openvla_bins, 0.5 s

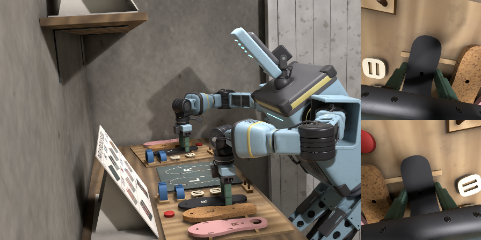R 20 136 2041, 6 98 19, 36 16 -92, 56. L 152 258 1388, 7 98 19, 10 18 -98, 56. Base. Camera 559, -6 -98 -19

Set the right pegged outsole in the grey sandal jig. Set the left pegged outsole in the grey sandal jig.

130 91 103 128 130 128 125 120 84 158 128 128 128 125 128 128 128
